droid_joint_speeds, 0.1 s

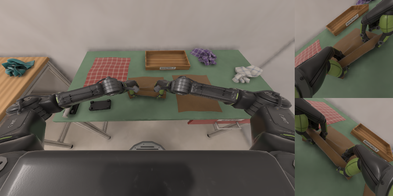R joints 60 43 -82 118 34 -61 71, 446 -65 875, -3 21 -98, 96 26 3, 25, tips 22 22 125, 24 65 126, 6 59 125, -10 43 56, -22 42 51. L joints 54 44 -75 119 34 -64 66, 445 74 874, -2 -20 -98, -97 26 -3, 10, tips 20 -35 122, 23 -64 126, 6 -55 123, -10 -43 56, -22 -42 51. Torso joints 434. Base. Head 0 58. Camera 92 0 1389, 53 0 -85, 0 -100 0

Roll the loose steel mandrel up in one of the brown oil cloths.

[0.00, 0.00, 0.00, 0.00, 0.00, 0.00, 0.00, 0.89, 0.000, 0.000, 0.000, 0.000, 0.000, 0.000, 0.000, 0.000, 0.000, 0.000, 0.000, 0.000, 0.000, 0.000, 0.000, 0.00, 0.00, 0.00, 0.00, 0.00, 0.00, 0.00, 1.00, 0.000, 0.000, 0.000, 0.000, 0.000, 0.000, -0.005, 0.010, -0.004, 0.000, 0.000, 0.000, 0.000, 0.000, 0.000, 0.000, 0.000, 0.000, 0.00, 0.00, 0.00]
